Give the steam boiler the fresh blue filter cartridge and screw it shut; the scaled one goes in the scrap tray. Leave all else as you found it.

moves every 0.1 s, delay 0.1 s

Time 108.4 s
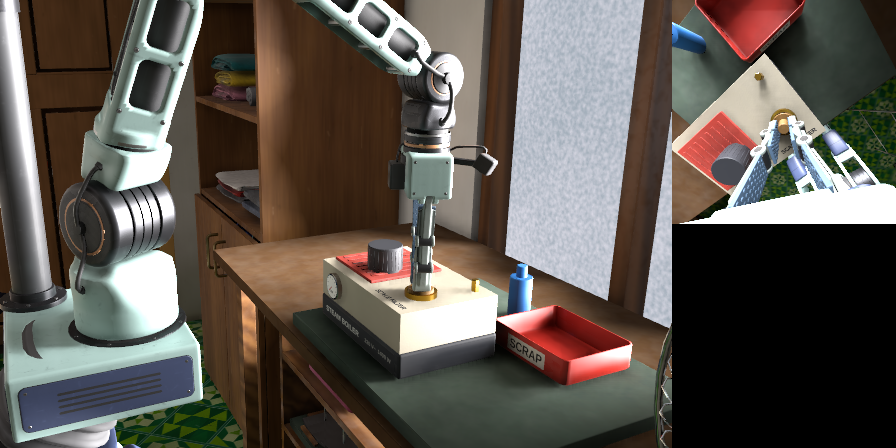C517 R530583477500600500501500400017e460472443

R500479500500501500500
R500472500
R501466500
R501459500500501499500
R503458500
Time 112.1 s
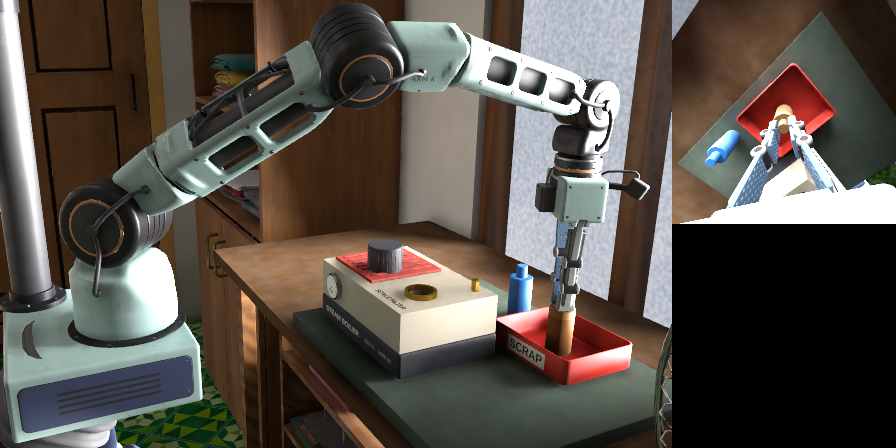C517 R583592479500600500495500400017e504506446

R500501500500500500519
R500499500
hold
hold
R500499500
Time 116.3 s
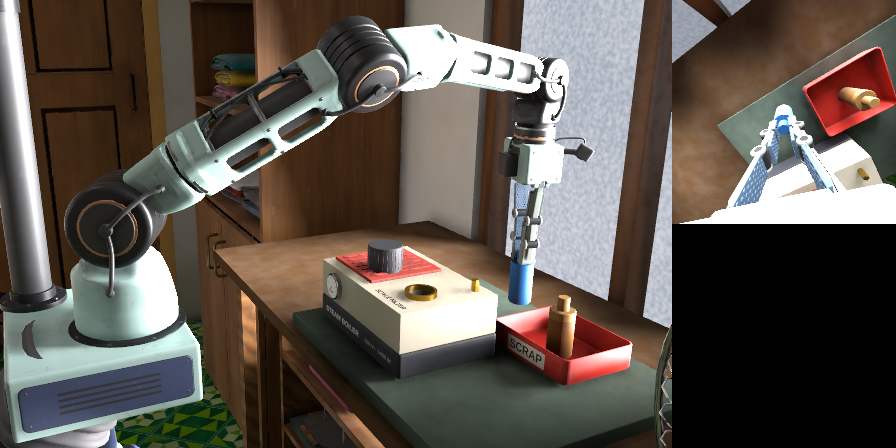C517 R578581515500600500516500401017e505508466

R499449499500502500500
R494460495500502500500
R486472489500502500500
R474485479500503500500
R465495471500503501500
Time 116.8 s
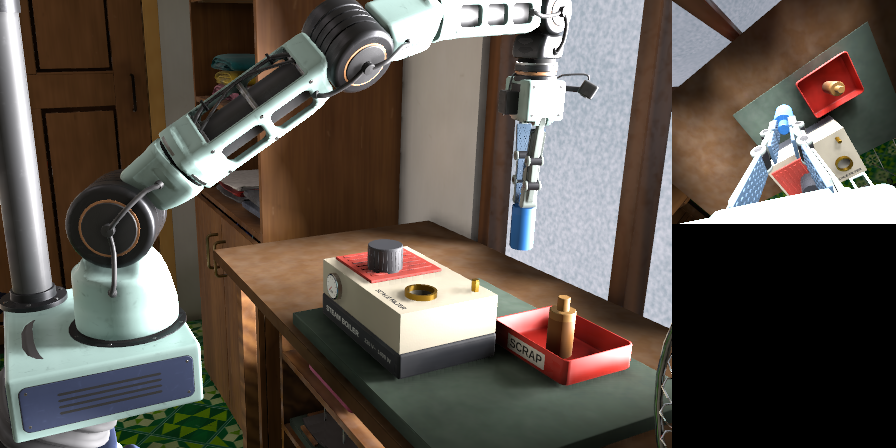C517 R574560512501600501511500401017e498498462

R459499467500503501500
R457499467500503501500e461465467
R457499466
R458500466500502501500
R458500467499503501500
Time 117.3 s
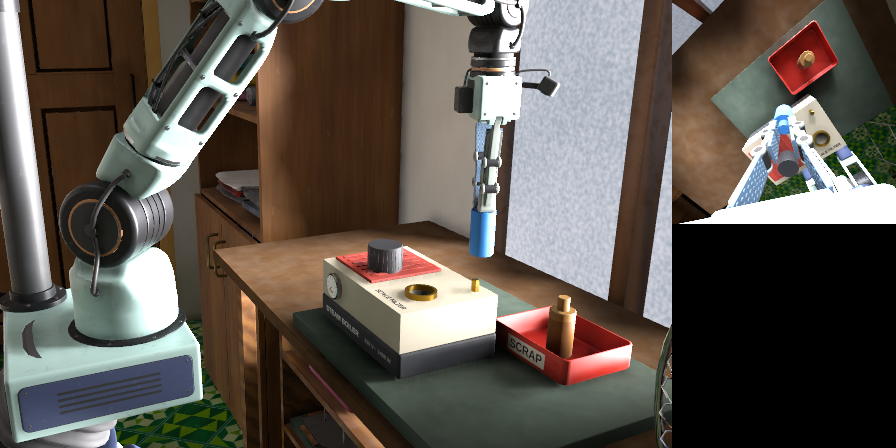C517 R554560496501600501507500400017e480482448

R458500467499503501500
R462501470500502501500
R467503474500502501500
R478508483
R489512492499501501500
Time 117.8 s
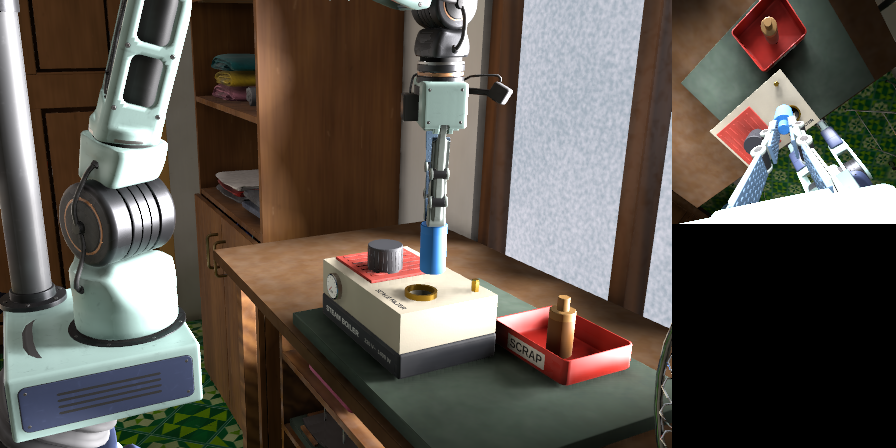C517 R531561478501600501501501400017e451469448

R498509497
R500503499
hold
hold
R500504500
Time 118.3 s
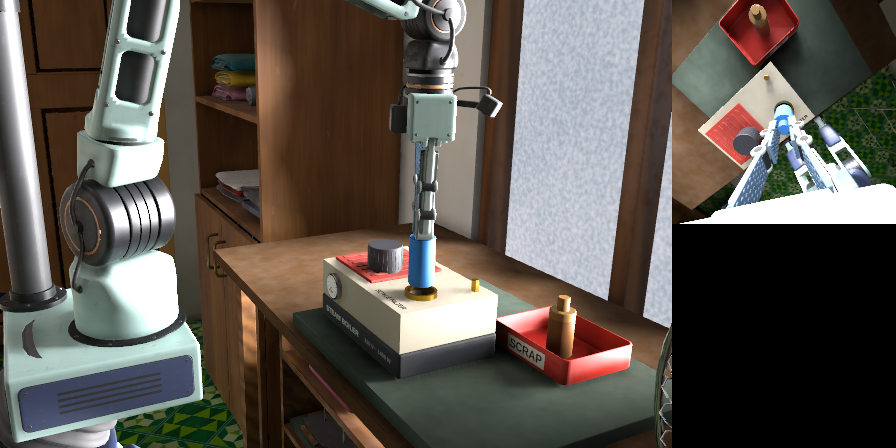C517 R530564477500600500501500400017e451469447

R500509500
R500511500
R500512500
R500517500
R500522500
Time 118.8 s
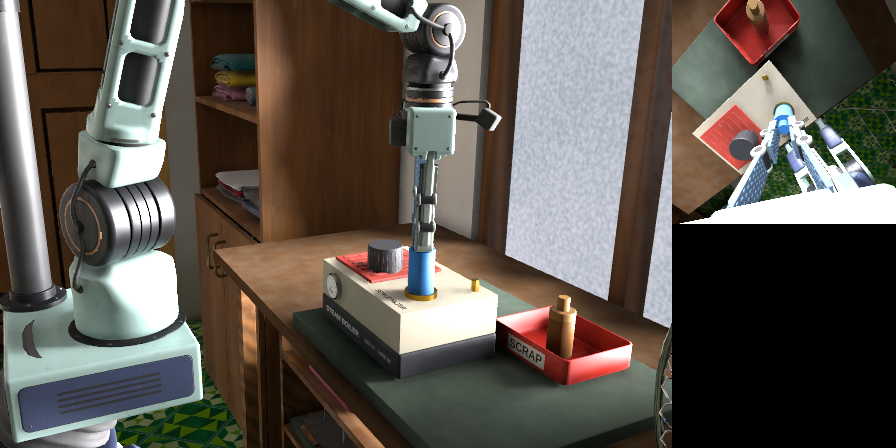C517 R530569477500600500501500400017e453469446

R500524500
R499524500
R500519500
R500515500
R500511500
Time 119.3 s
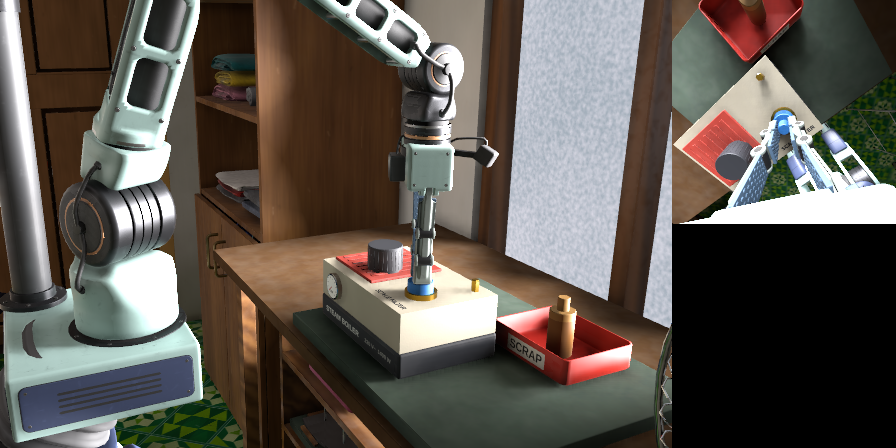C517 R530582477500600500501500400017e460472444

R499508500
R500504500
hold
hold
R500502500500500500510
R500501500500500500519
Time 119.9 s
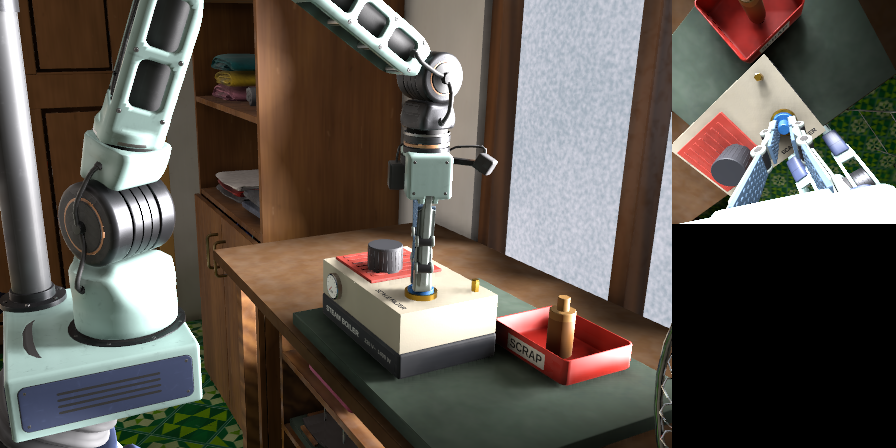C517 R530584477500600500501500400017e461472443

R500500500
R500500500
hold
R500498500500499500506
R500489500500497500500
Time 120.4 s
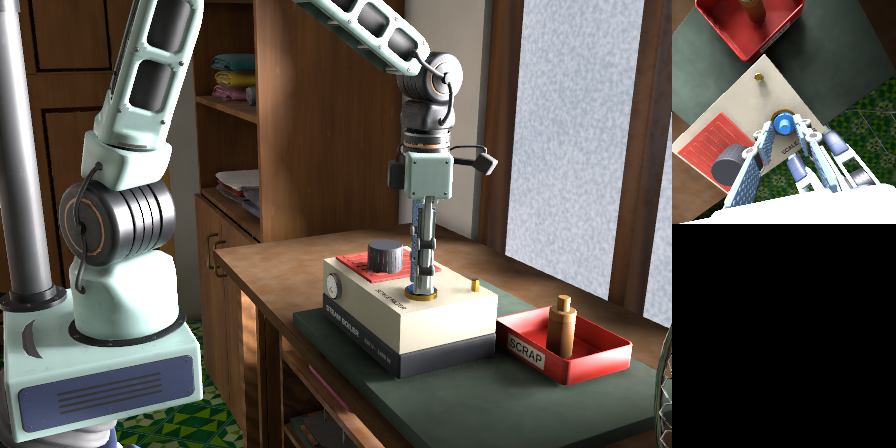C517 R530584477500600500501500400036e460472444

R500479501500494500512
R497473505500490500500
R495472511500488500518
R489481524500487500500
R484492537500486501520
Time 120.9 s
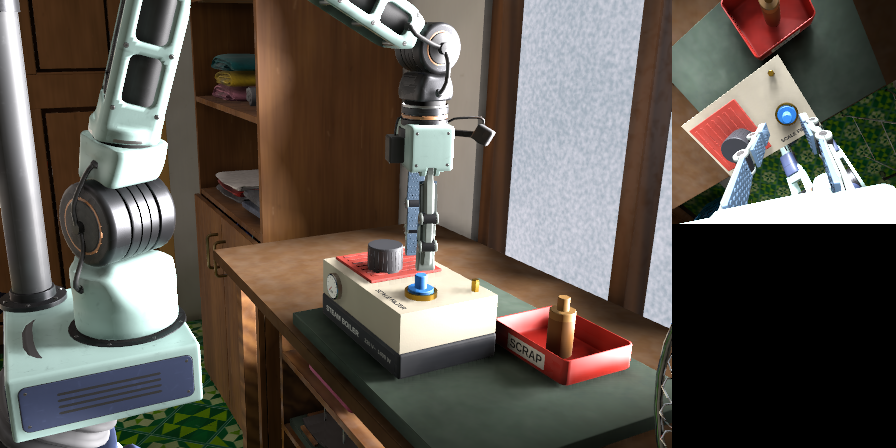C517 R528572481501600500517500401064e454469447

R481499544500486501500e504501505
R482500542500487500513e506502504
R485500534501489500500
R489500524501492500500
R495500511
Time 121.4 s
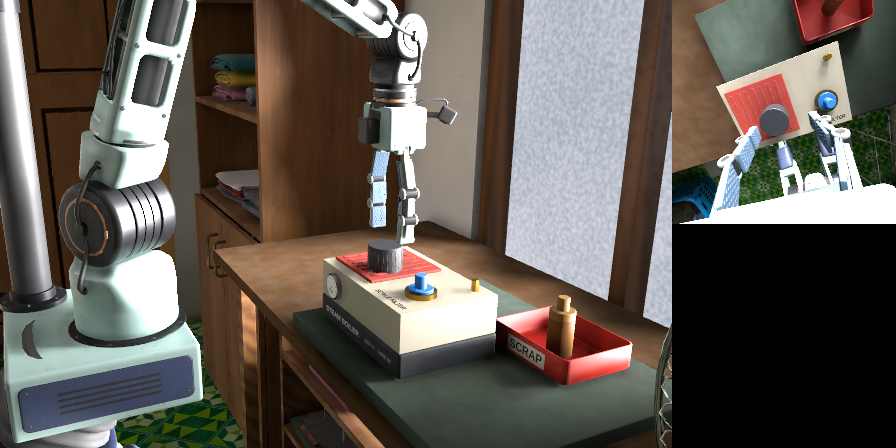C517 R520571501500600500540500408084e456470450

hold
hold
hold
hold
R500508500500500500495
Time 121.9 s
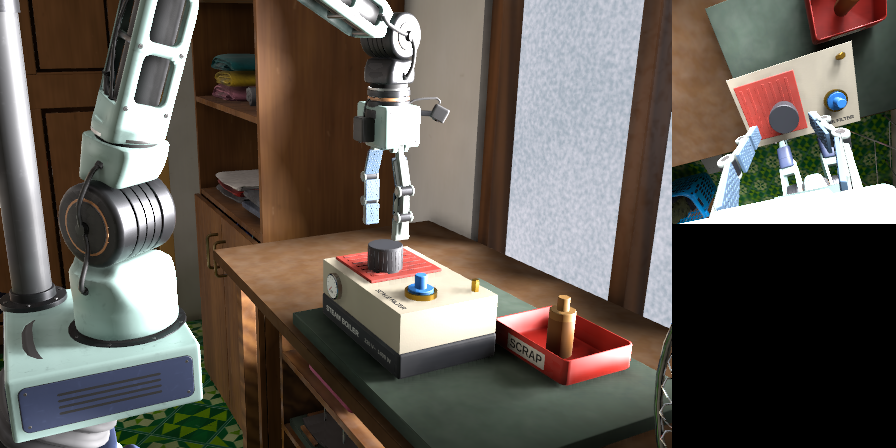C517 R519571503500600500541500409084e456470450

R500515501500500500487
R500521501
R500523500500500500484
R500520499
R500514500
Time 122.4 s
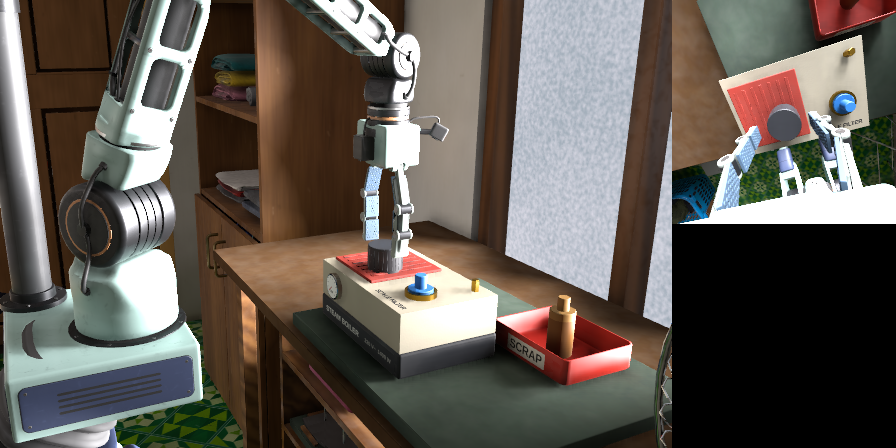C517 R519580503500600500541500409084e462472449

R499507500
hold
R500500500
R500500500500500500460
R500500500500500500460
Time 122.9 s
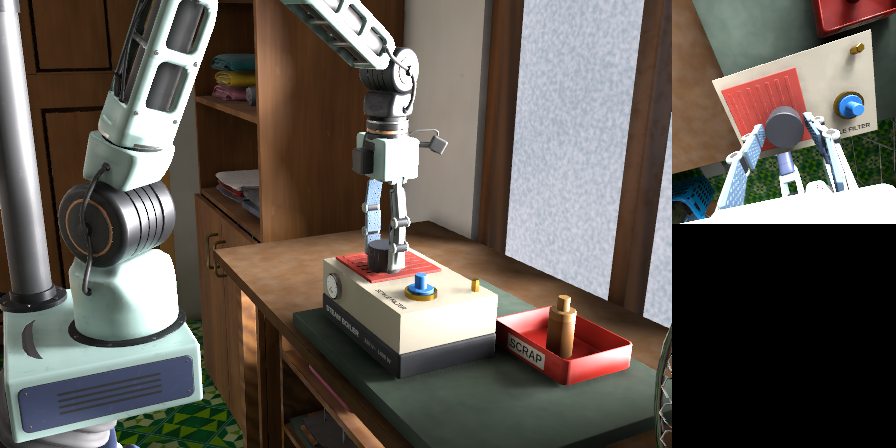C517 R519583503500600500541500409068e463473449

R500500500500500500460
R500500500500500500490
R500500500500500500490
R500500500500500500490
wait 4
R500490500500501500500
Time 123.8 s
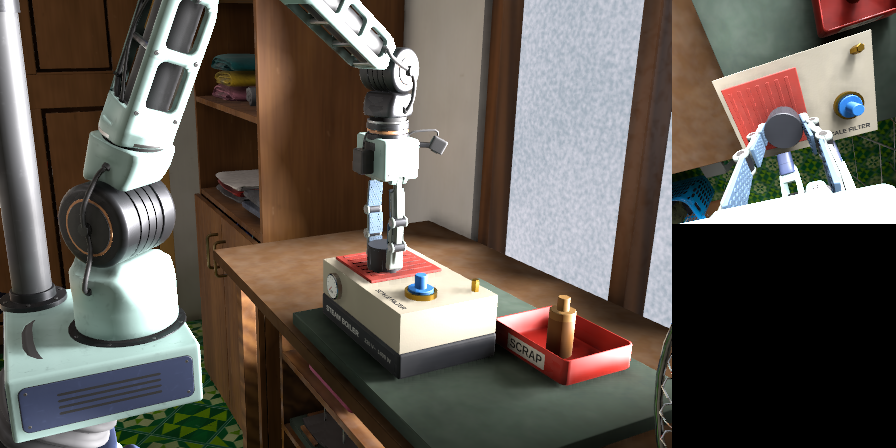C517 R519583503500600500541500409055e463473449

R501479499500502500500
R504474493500503500500
R507477483500504501500
R513485471500505501500
R517494461500506500500
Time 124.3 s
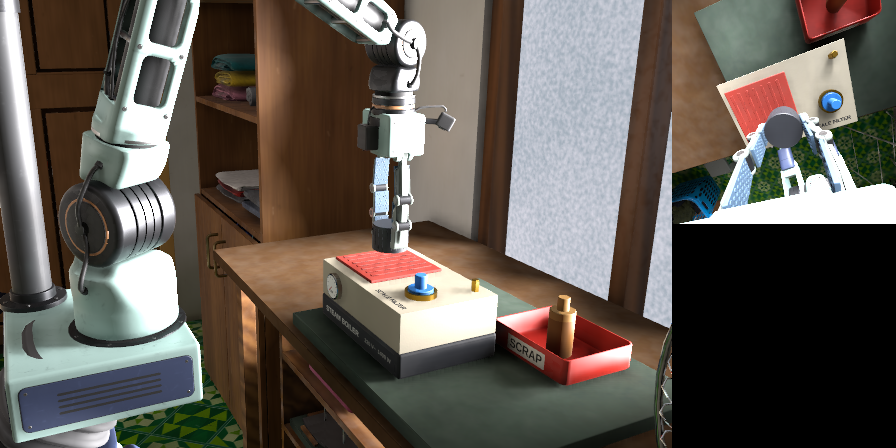C517 R521572498500600501536501407055e456470449

R519498456500506500500
R518500458499505500500
R514507469499503500500
R508514482499502499500
R503518492
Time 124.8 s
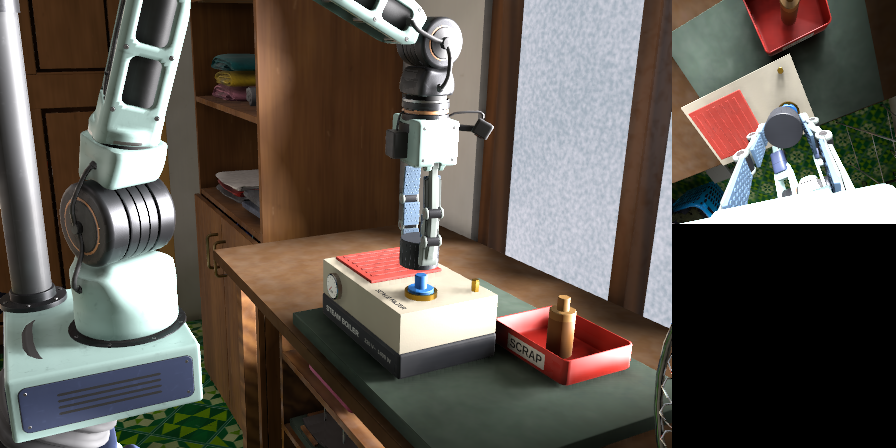C517 R529573478499600500528501404055e456470444

R501518498
R500512500500500500500
hold
hold
hold
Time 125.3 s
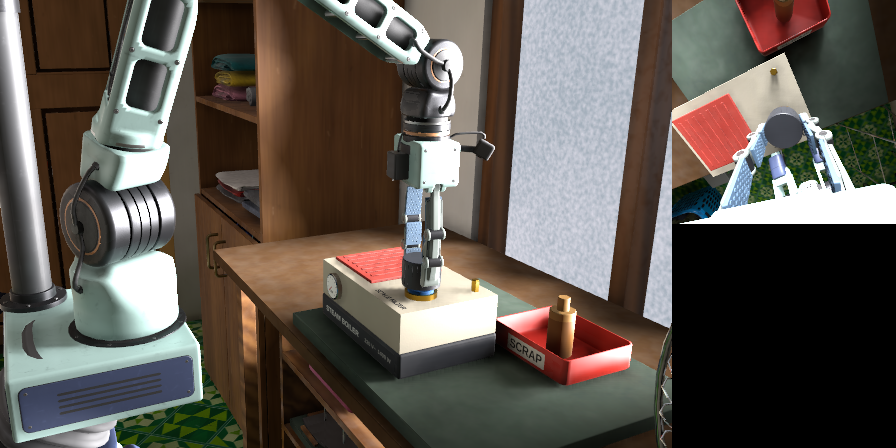C517 R530579477500600500528500404055e459472443

R500504500
R500508500
R500509500
R500508500500501500500
R500504500500508500500
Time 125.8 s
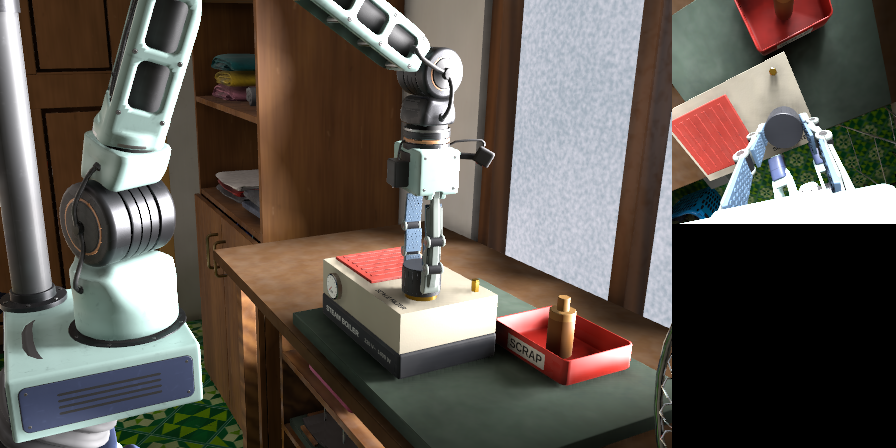C517 R530582477500600500528500404055e460472442

R500503500500516500500
R500502500500524500500
R500501500500530501500
R500501500500533501500
R500500500500533500500
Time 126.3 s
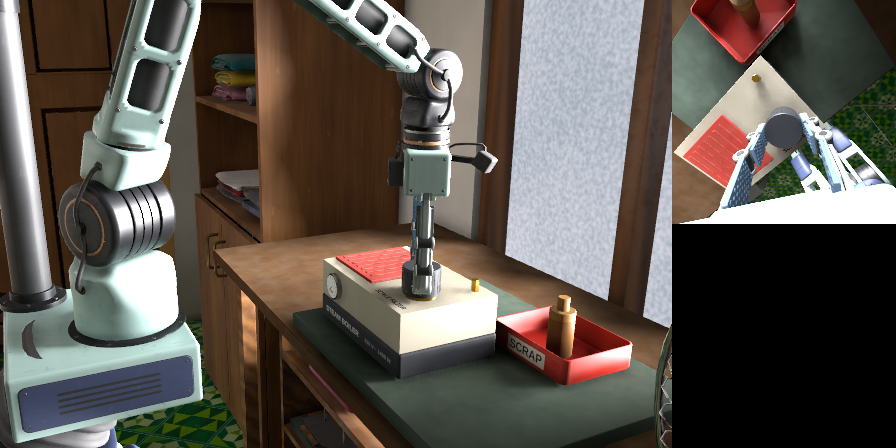C517 R530583477500600500489500401055e460472444

R500499500500531500500
R500498500500527500500
R500498500500517500500
hold
hold
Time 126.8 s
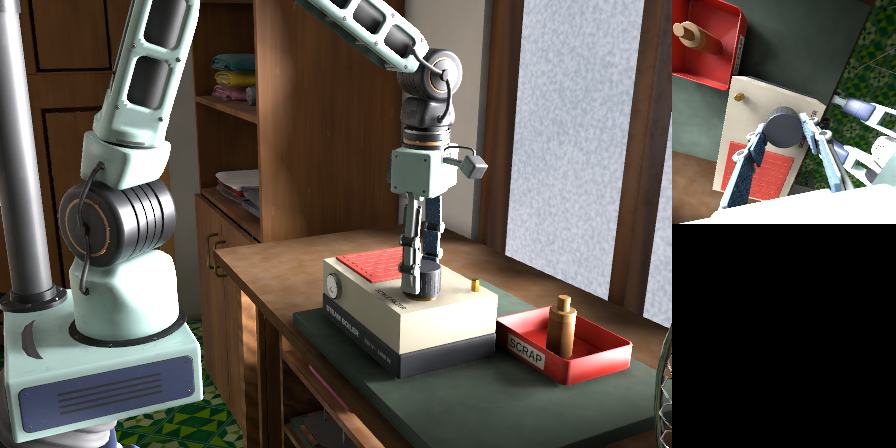C517 R530583477500600500447500415055e458471447

R500498500500516500500
R500499500500534501500
R500499500499546501500
R500500500499552501500
R500500500499555501500
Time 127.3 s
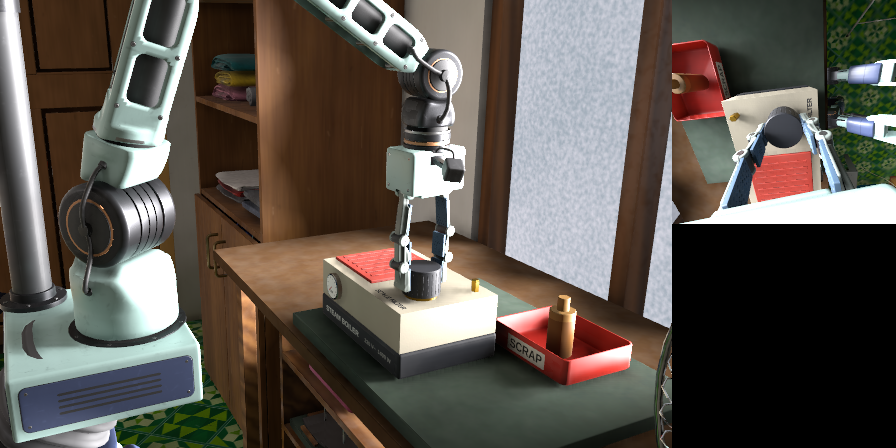C517 R530583477500600501412501453055e458471449

R500501500499555501500
R500501500499555501500e502500502
R499501500500555502500
R499501499500556502500
R499501499500556502500
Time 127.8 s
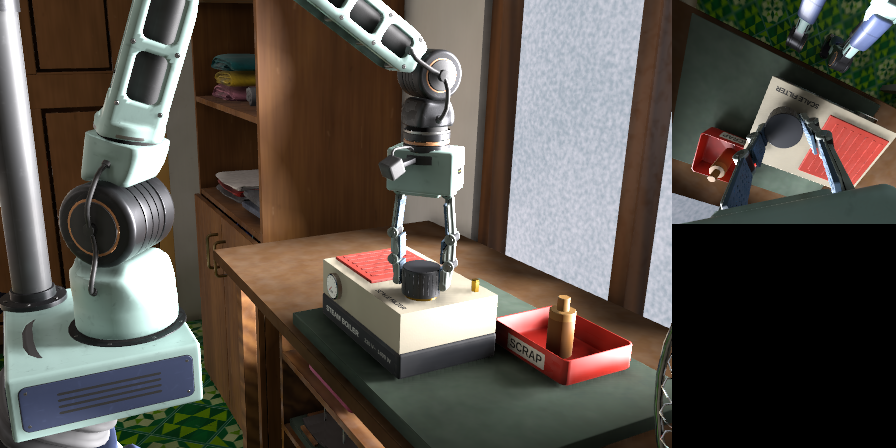C517 R530583477501600500420501561055e457470452

R499501499500555502500
R498501500500555501500
R498501500500556501500
R498501500500557501500
R498501500500556501500
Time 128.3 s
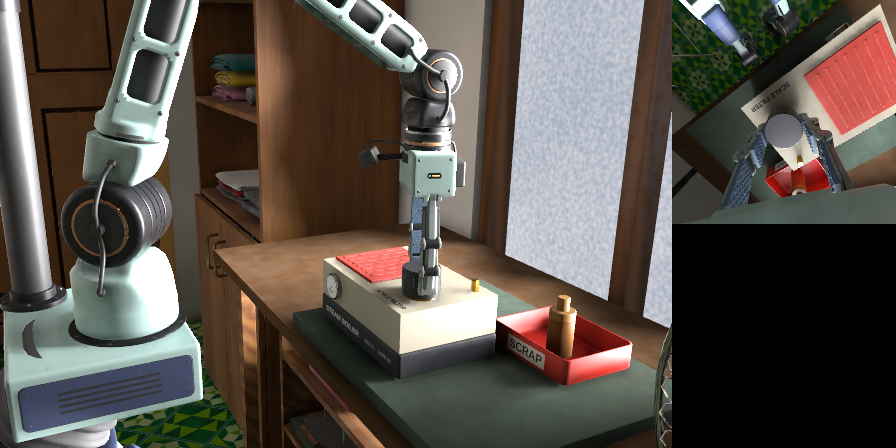C517 R531583477501600499501501600055e457470455

R498501500501555501500
R498501500500556501500
R498501501500555501500
R498501501500555501500
R498501501500556501500
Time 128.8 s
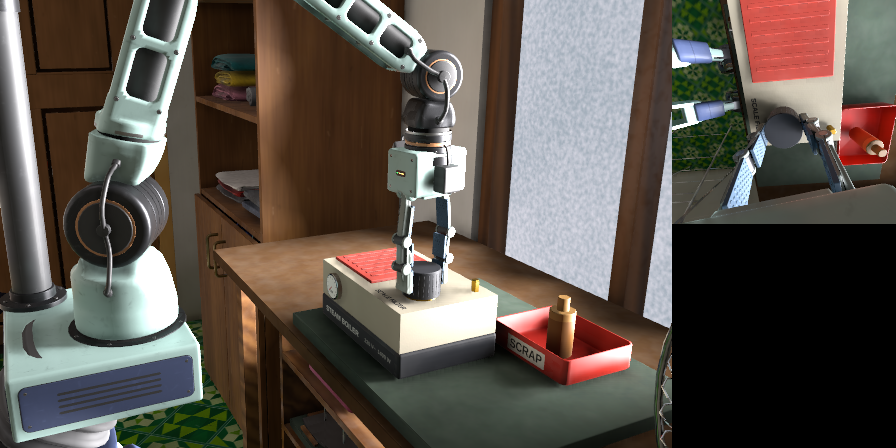C517 R530583477500600500587500550055e456470457

R498501501500556501500
R498501501500556501500e500500500
R498501501500556501500
R499501501500555501500
R499501501500555501500
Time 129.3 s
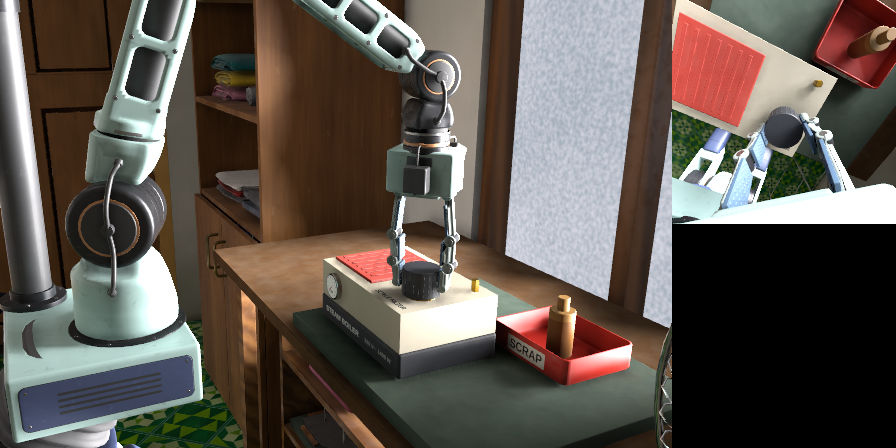C517 R530583477501600500587499451055e456470458

R499501501500553501500
R499501501500536501500
R499501501500519501500
R499501501500512501500e500501507
R499502500500510501500
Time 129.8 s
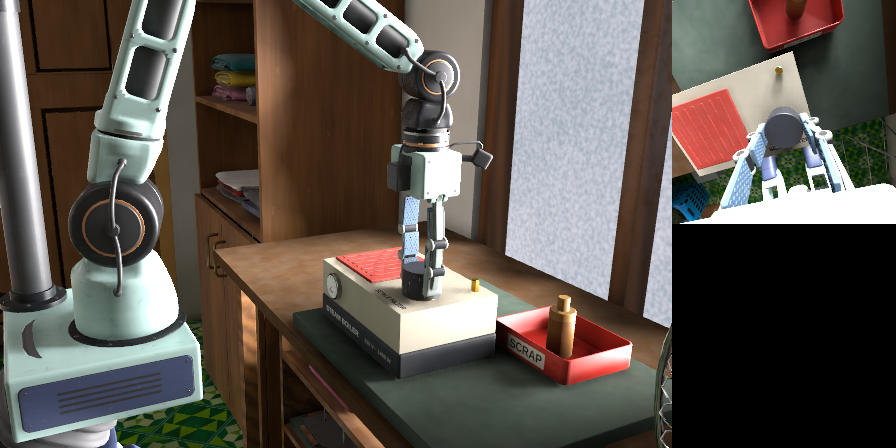C517 R530583477500600500536500407055e455470460

R499502500500510501500
R500502500500510501500e496502526
R500502500500509501500e496503528
R500501500500508500500e496503523
R500501500500505500500
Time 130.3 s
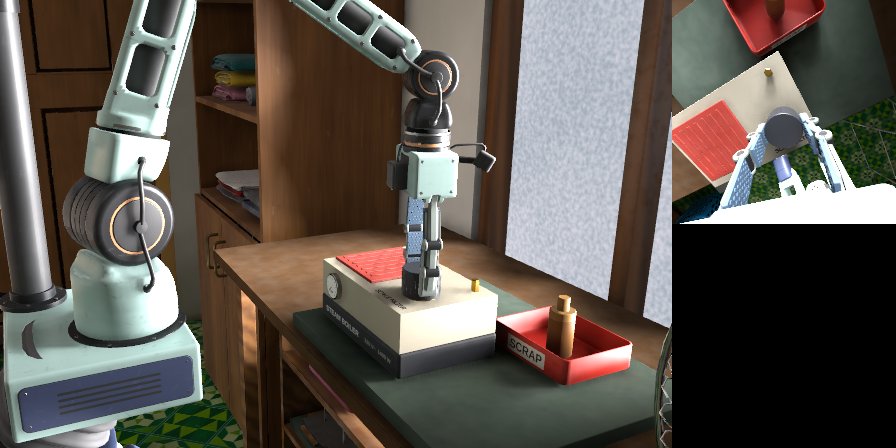C517 R530583477500600500519500402055e454471470

hold
hold
R500501500500500500512
hold
hold
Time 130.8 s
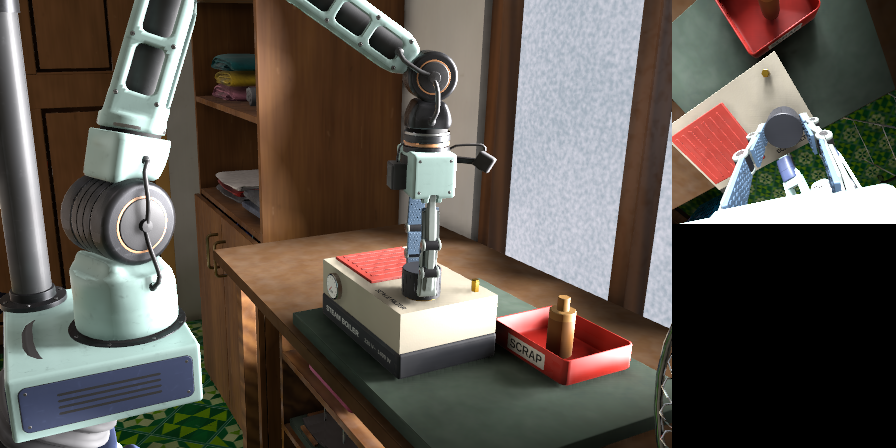C517 R530583477500600500515500401064e453471473

hold
R500500500500496500500
R500500500500480500500
R500500500500463500500
R500500500500450500500
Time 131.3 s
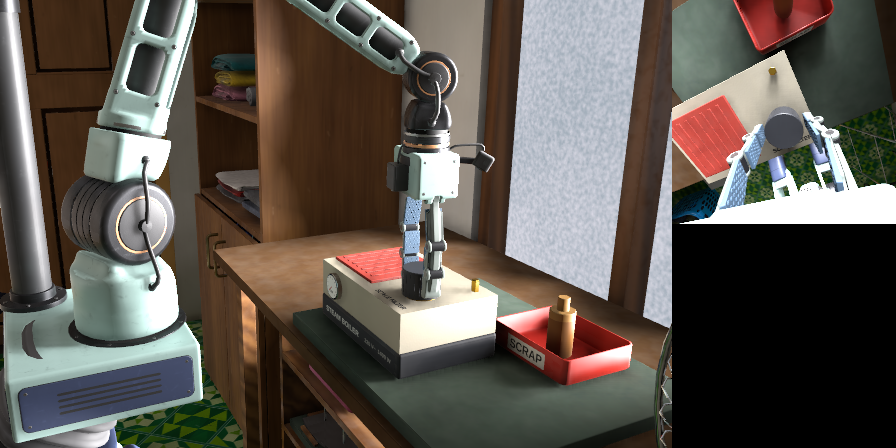C517 R530583477500600500535500406067e453471473

R500500500501444500500
R500499500501442500500
R500500499501440500500
R500500500500440499500
R500500500500441499500
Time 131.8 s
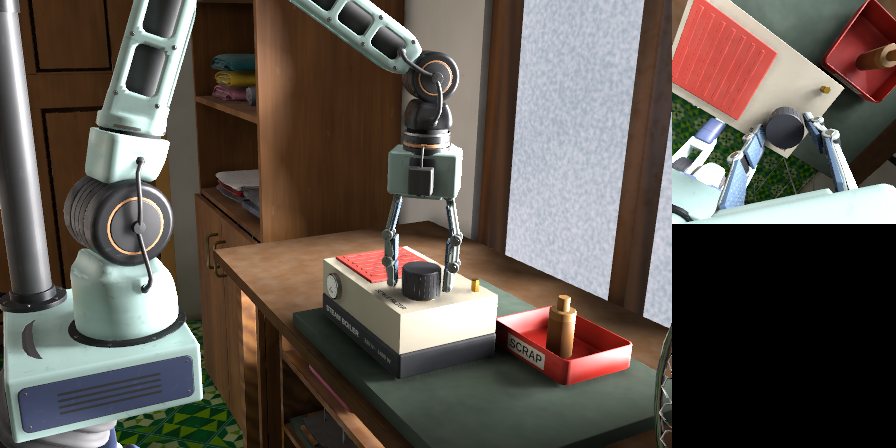C517 R530583477500600500600500495067e454470469

R500500500500441500500
R501500500501441500500
R501500500501441500500
R500500500500441500500
R500500500500441500500
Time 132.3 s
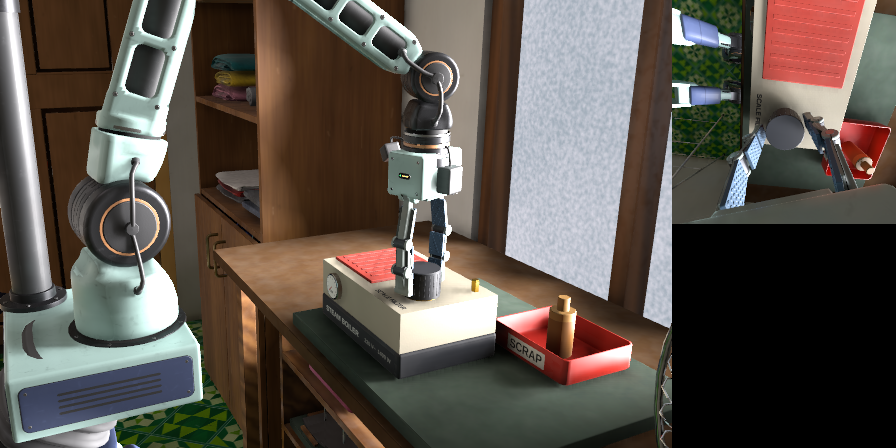C517 R530583477500600500558500581067e454470466

R500500500500441500500
R500500500500441500500
R500500500500441500500
R500500500501440500500
R500500500501441500500
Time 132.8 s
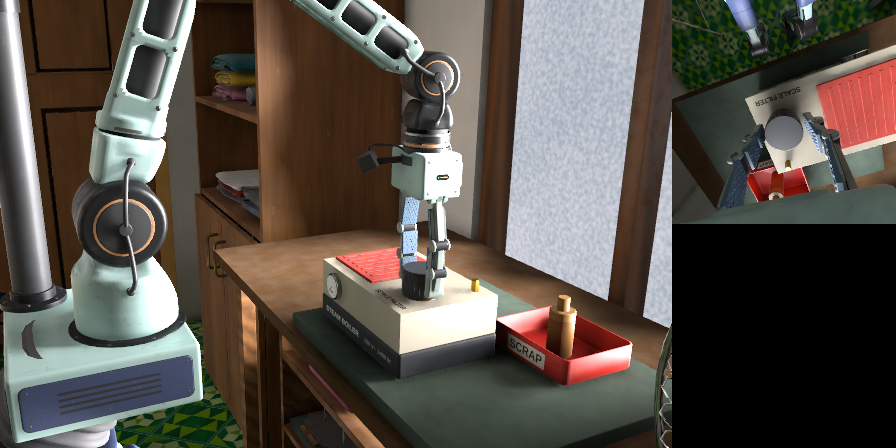C517 R530583477500600500453500588067e455470464

R500500500500442500500
R500500500500441500500
R500500500501441500500
R500500500501440500500
R500500500500440499500
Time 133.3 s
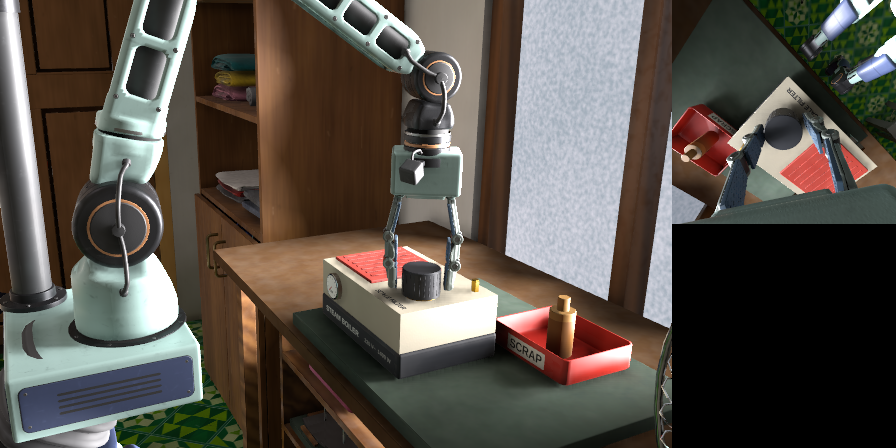C517 R530583477500600500401500487067e456470461

R500500500500441499500
R500500500500441500500
R500500500501441500500
R500500500501441500500
R500500499500446500500
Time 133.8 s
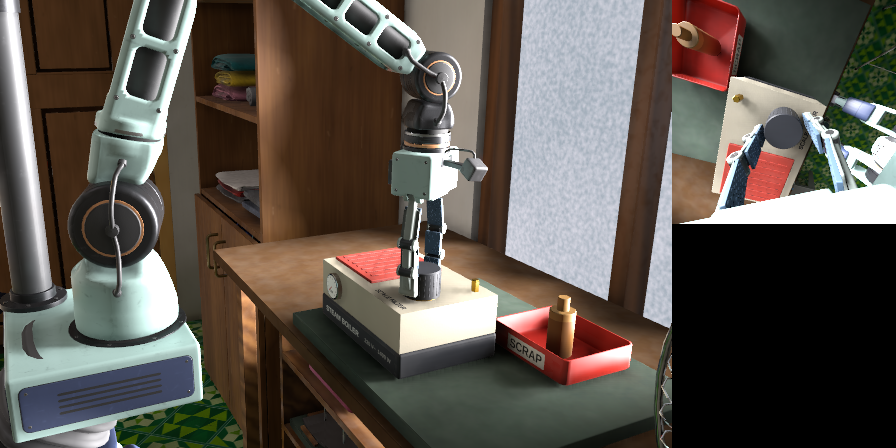C517 R530583477500600500457500410067e456470460

R500500500500463500500
R500500500500480500500
R500500500500488500500
R500501500500490500500
R500501500501490500500e502500490
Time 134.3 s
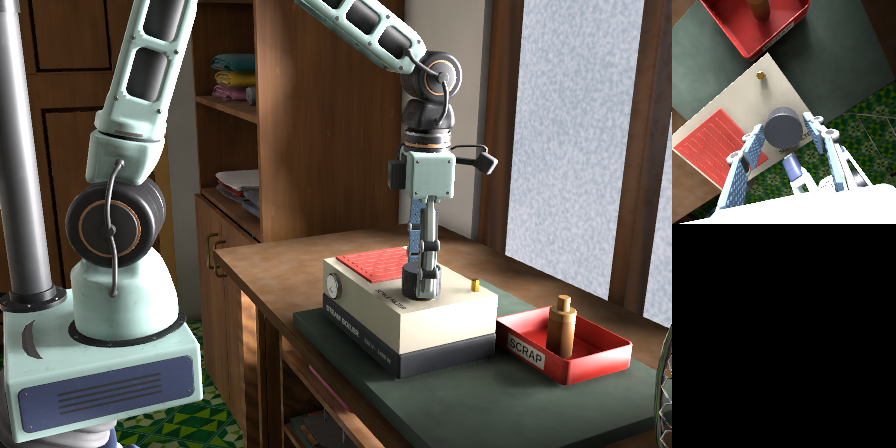C517 R530583477500600500509500400067e456470459

R499500500501490500460e505501479
R500499499500493500460e504501481
R501499500500497499460
R500500501500499500460
R501500500500500500490
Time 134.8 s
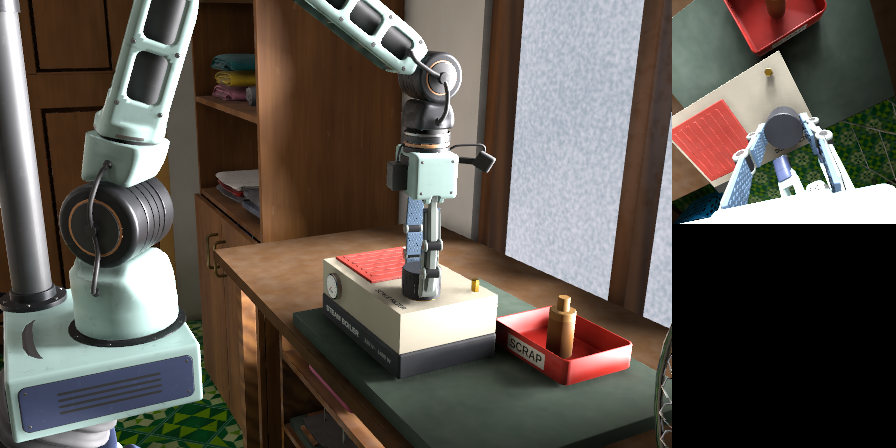C517 R530583477500600500521500402055e458470452

R500500500500500500490
R500500500500500500490
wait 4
R500500500500516500500
R500500500500533500500
R500500500500544500500
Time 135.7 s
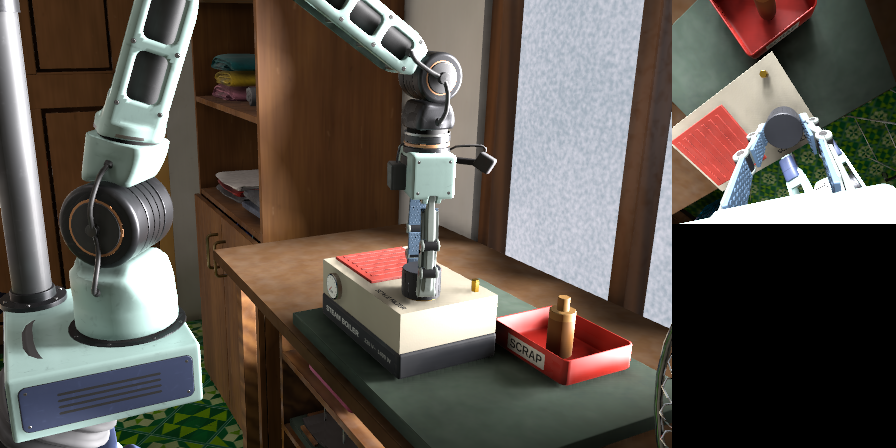C517 R530583477500600500497500400055e457470453

R500500500500550500500
R500500500499553500500
R500501500499554501500
R500501499500554501500
R500501499499553501500
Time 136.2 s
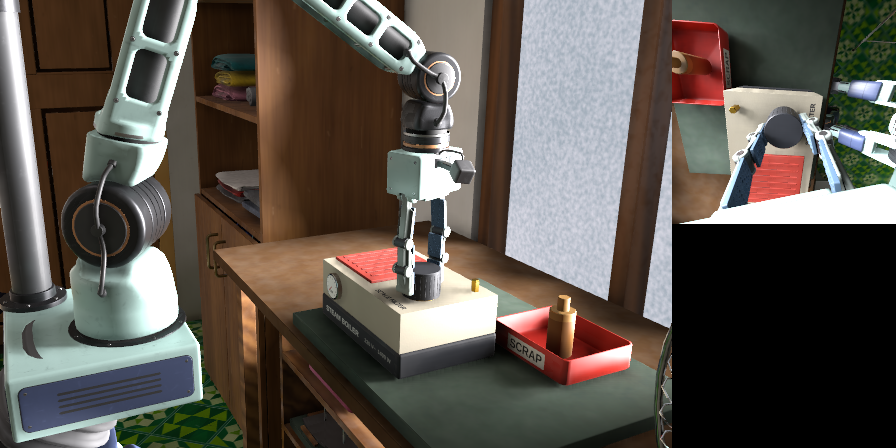C517 R530583477501600501416501446055e457470455

R500501499499554501500
R500501499499554501500
R499501499500553501500
R499501498500553502500
R499501498500554502500
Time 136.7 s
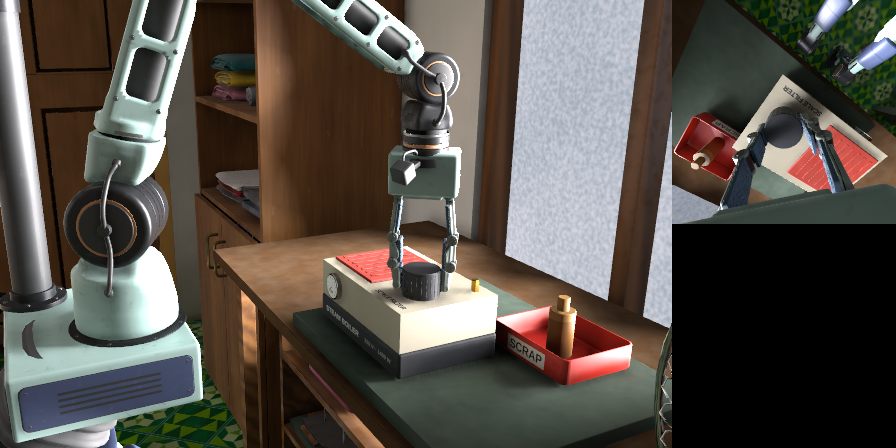C517 R530584477501600500405501531055e456470457

R499501499500554502500
R498501499500554502500
R498501499500554502500
R498501499500554502500
R498501499501554502500
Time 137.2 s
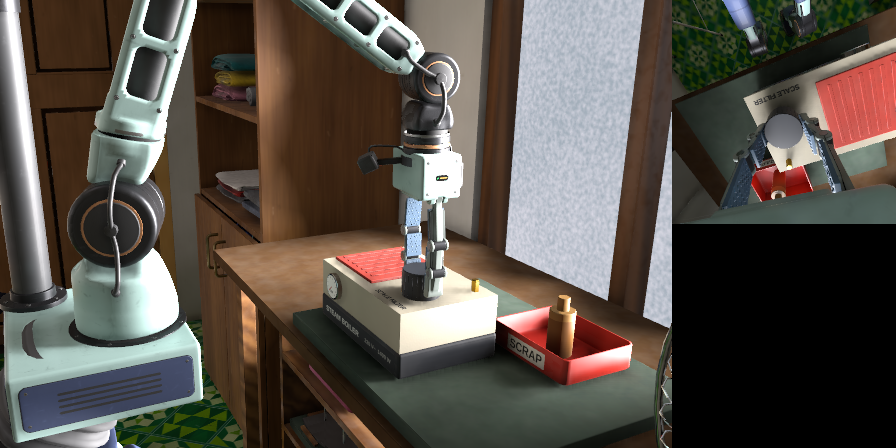C517 R531584477501600499486501599055e456470460

R497501499501554501500
R497501500501553501500
R497501500501554501500
R497501500500554501500
R498501501500554501500
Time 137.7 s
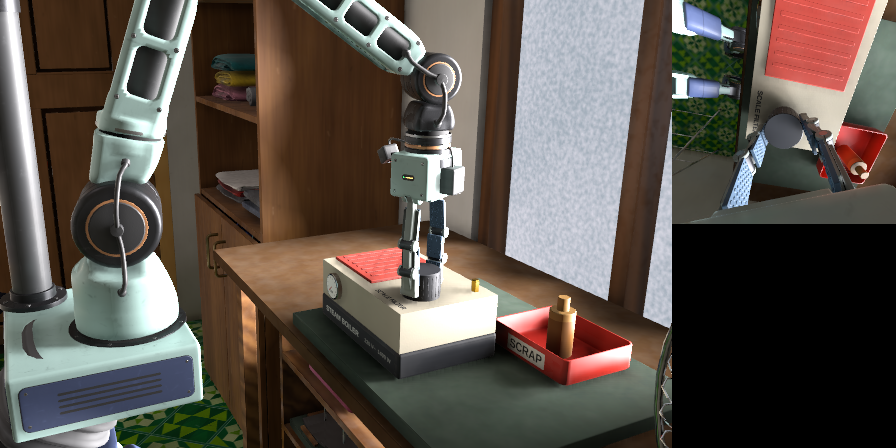C517 R531584477500600500569500573055e456470461

R498501501500554501500
R498501501500553501500
R498501501500553501500e500500500
R498501501500554501500
R499501501500553501500
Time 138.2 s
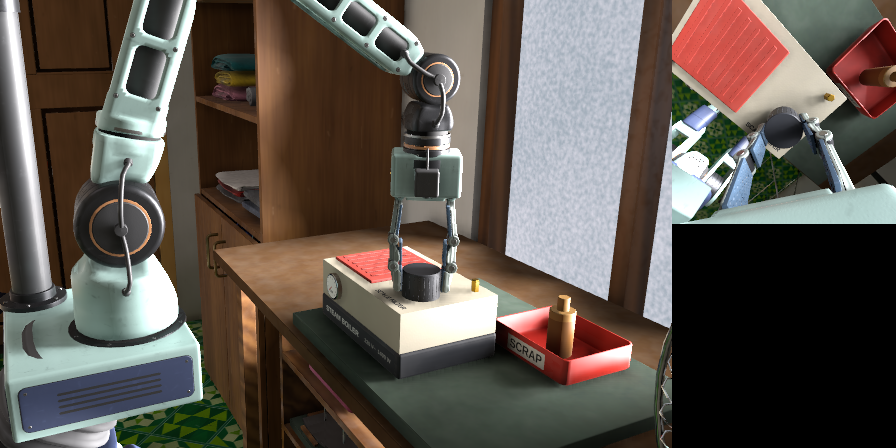C517 R530584477500600500598500481055e455470463

R499501501500547501500
R499501501500540501500
R499501501500533501500
R499501501500527501500
R500501501500521500500
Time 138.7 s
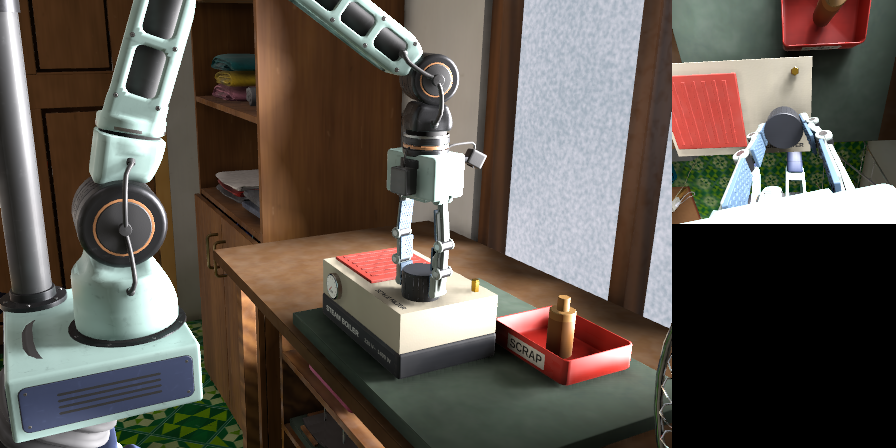C517 R530584477500600500558500419055e455470464

R500501501500517500500
R500501501501511500500
R500501501501507500500
R500501501500505501500
R500501501500504501500
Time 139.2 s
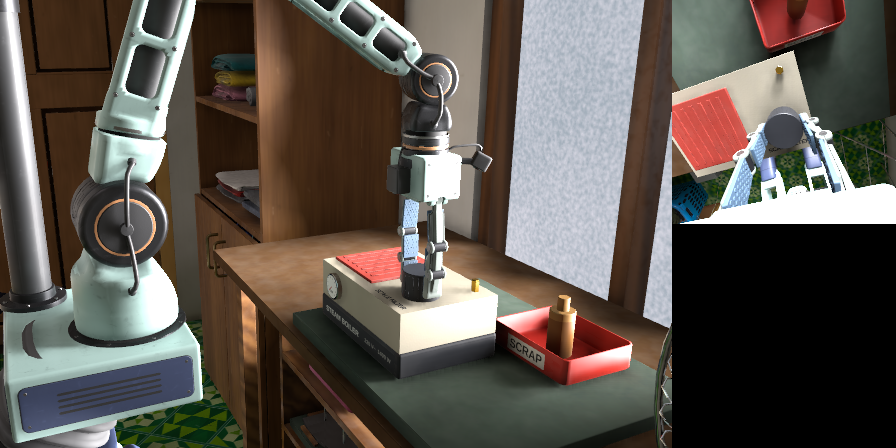C517 R530584477500600500538500408055e455470465

R500501500501504500500
R500501500501504500500
R500501500500504500500
R500501500500504500500
R500500500500504500500
